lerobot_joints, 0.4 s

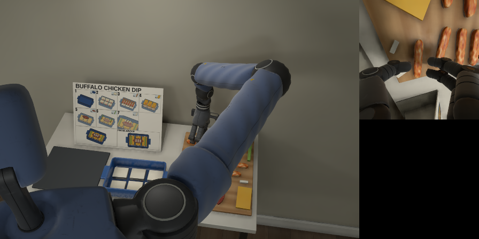R joints 92 52 -124 75 -62 16 -25, 773 -566 58, -11 10 -99, -75 65 15, 33, tips 0 -28 158, 15 27 160, -15 27 160. Torso joints 886. Camera -334 -163 1332, 69 -19 -70, -28 -96 -2
{"j1.pos": 91.9, "j2.pos": 52.3, "j3.pos": -124.2, "j4.pos": 75.4, "j5.pos": -61.8, "j6.pos": 16.2, "j7.pos": -24.6, "grip.pos": 22, "thumb_x.pos": 0.0, "thumb_y.pos": -28.2, "thumb_z.pos": 158.4, "index_x.pos": 15.2, "index_y.pos": 27.0, "index_z.pos": 160.1, "middle_x.pos": -15.2, "middle_y.pos": 27.4, "middle_z.pos": 159.9, "t1.pos": 886.2}

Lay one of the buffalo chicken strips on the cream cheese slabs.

{"j1.pos": 88.7, "j2.pos": 50.9, "j3.pos": -123.8, "j4.pos": 73.5, "j5.pos": -59.7, "j6.pos": 15.5, "j7.pos": -24.5, "grip.pos": 15, "thumb_x.pos": 0.0, "thumb_y.pos": -23.7, "thumb_z.pos": 158.4, "index_x.pos": 15.2, "index_y.pos": 22.5, "index_z.pos": 160.1, "middle_x.pos": -15.2, "middle_y.pos": 22.9, "middle_z.pos": 159.9, "t1.pos": 886.3}
